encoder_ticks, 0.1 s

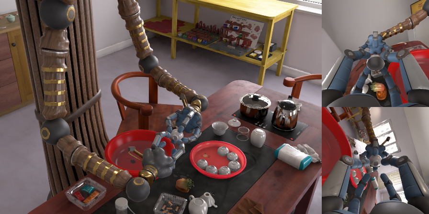R joints 86 21 -79 82 110 -99 -27, 537 -206 222, 1 100 0, 92 -1 38, 53, tips 0 -37 179, 36 -1 179, 0 36 179, -36 0 179. L joints 65 17 -94 89 107 -61 20, 538 -135 222, 0 -100 -1, -92 0 38, 44, tips 0 34 178, 33 1 178, 0 -30 179, -32 0 179. Torso joints 480. Base. Camera 966 -1289 1108, -34 78 -52, 91 41 2
3032,2286,1147,2977,3298,920,1744,53,0,-37,179,36,-1,179,0,36,179,-36,0,179,2786,2239,973,3065,3271,1354,2279,44,0,34,178,33,1,178,0,-30,179,-32,0,179,480,0,0,2048

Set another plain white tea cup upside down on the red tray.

3032,2286,1147,2977,3298,920,1743,53,0,-36,179,37,0,179,0,36,179,-36,0,179,2789,2239,971,3066,3270,1353,2280,30,0,28,176,26,0,175,0,-22,176,-25,0,176,480,0,0,2048
